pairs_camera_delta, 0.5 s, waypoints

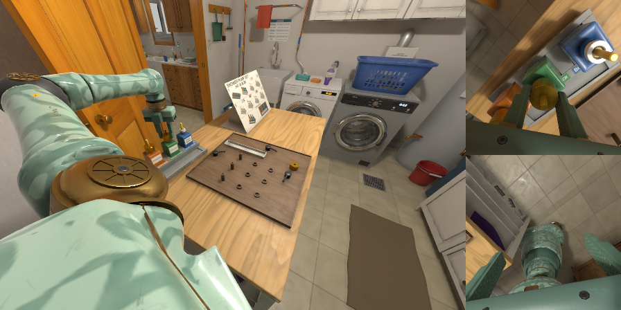R 354 163 162, 0 78 63, 57 52 -64, 110. L -285 -85 665, -1 78 63, 100 0 2, 35. Base. Head 55 39. Camera 489, 0 -78 -63

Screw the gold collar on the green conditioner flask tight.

R: position x=+0 y=+0 z=+1 | L: position x=+1 y=+4 z=+3 rotation rx=-0.9 ry=+50.9 rz=+41.4 grip=-2 | base forward=+0 left=+0 turn_left=+0.0
